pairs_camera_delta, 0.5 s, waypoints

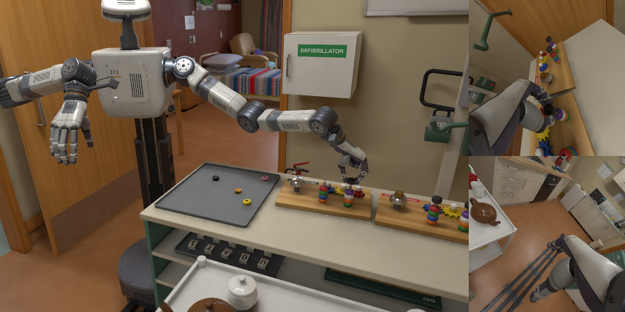R -422 -13 936, 2 92 39, -4 39 -92, 96, tips 15 -12 123, 21 106 124, 4 106 125, -13 107 122, -28 104 102. L 388 77 1124, 2 92 39, -99 -2 11, 20, tips 15 -28 124, 24 -63 126, 7 -64 125, -10 -43 56, -22 -42 51. Base. Camera 640, -2 -92 -39

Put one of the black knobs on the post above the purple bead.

L: position x=+0 y=+6 z=+3 grip=-15 thumb thumb_x=+2 thumb_y=-13 thumb_z=-3 index index_x=-1 index_y=+8 index_z=-2 middle middle_x=-1 middle_y=+4 middle_z=-1 ring ring_x=+0 ring_y=+0 ring_z=+0 little little_x=+0 little_y=+0 little_z=+0 | base forward=+0 left=+0 turn_left=+0.0
